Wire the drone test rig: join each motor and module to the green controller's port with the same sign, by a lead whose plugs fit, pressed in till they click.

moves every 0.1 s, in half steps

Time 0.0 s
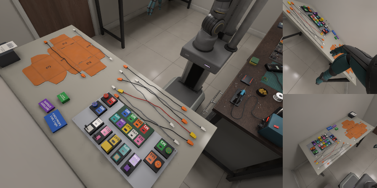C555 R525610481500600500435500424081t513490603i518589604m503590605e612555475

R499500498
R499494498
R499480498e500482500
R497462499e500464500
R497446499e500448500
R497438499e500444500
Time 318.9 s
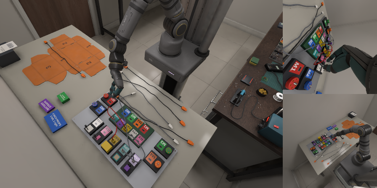C555 R473645348452581466549493413005t512527605i513552605m506537563e520548418

R511494510497532514500
R511494510500530511500
R510496509502530510500
R510496509506530508500
R510498509509530505500
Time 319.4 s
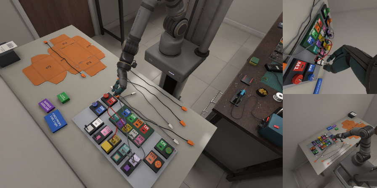C555 R475644351439576479529497404005t512527605i513552605m506537563e527545419

R511498510512530502500
R509498511514532498500
R510500513520532491500
R511502515524532481500
R513504514531530471500
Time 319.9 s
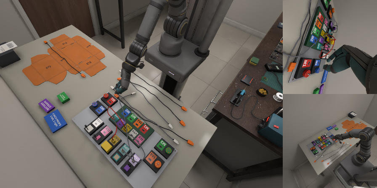C555 R477644354439579502508508401005t512527605i513552605m506537563e534543418

R513506514533528460500
R511508515534524453500
R508510518531520445500
R506514519528514438500e453520481
R508516518519508433500e440526482
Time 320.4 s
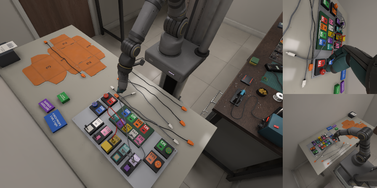C555 R481646358471591530498531405005t512527605i513552605m506537563e531545415

R508518518510504428500
R506522519501500428500
R504524520492498427500
R504528520486496428500
R504530520482496427500
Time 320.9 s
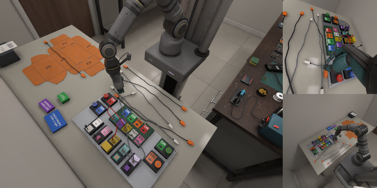C555 R484651362520593531514529405005t512527605i513552605m506537563e515554413

R503536518477496427500
R503542518474496431500
R503548516475496437500
R503552516477496447500
R502548510483498460500
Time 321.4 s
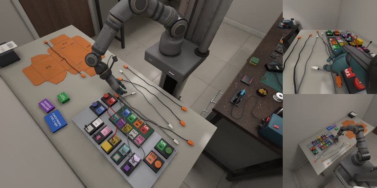C555 R486659365561577518525503403005t512527605i513552605m506537563e495572415

R503544507489498474500
R502530504
R501518502498500496500
R500508500
hold
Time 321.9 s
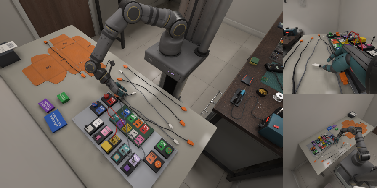C555 R487665366570570515526495404005t512527605i513552605m506537563e491582416

hold
hold
R506498504
R512498508
R522498515498502501500
R529498518499504503500
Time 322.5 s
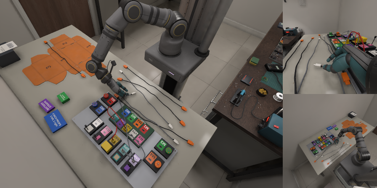C555 R488666367569570515526495403005t512527605i513552605m506537563e491580417

R533502521499506503500
R533506521501508502500
R524510516
R516512511
R507514506
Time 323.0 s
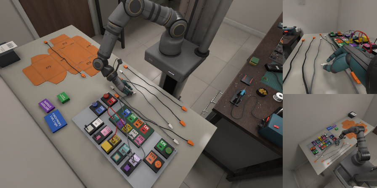C555 R494667371569571511521495402005t512527605i513552605m506537563e492576419

R503514503
R499512503
R498508501
R499504498
R502500495
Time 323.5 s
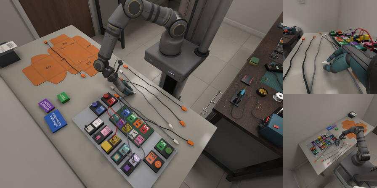C555 R494669371569571512522495402005t512527605i513552605m506537563e492577419

R503500492
R503502492
R501504493
R501508497
R499510503
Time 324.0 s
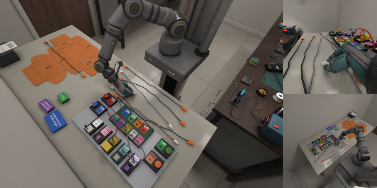C555 R495670370569571512522495402005t512527605i513552605m506537563e492578419

R498514505i499501500
R499518503
R502520495501500502500t500503500
Rt500505500i500499500
hold
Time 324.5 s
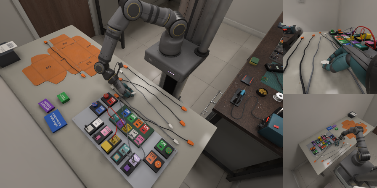C555 R495672369569571512522495403004t516528605i513552605m506537563e491579418

Rt497506498i501495499m500500499
Rt498512495i502488496m500500497
Rt498517493i503483494
Rm500500497
Ri502484494m500500497
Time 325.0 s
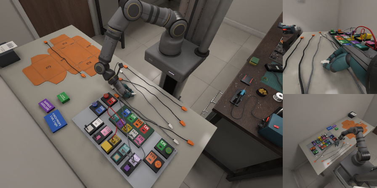C555 R495672369569572511522495402001t516530604i514551605m506537560e491580418

hold
hold
Rm500500497
hold
hold
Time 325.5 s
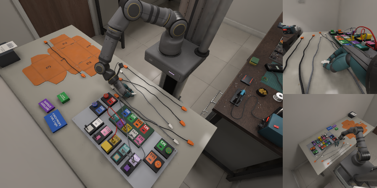C555 R495672369569571511522495403001t515530604i513550605m506537556e491580418

R502492499501500502500m500500498
R502472499502500506500
R505432496505500511500
R507392491508502518500t500510496i502489496m500501498
R510364478510502528500t500508497i502491497
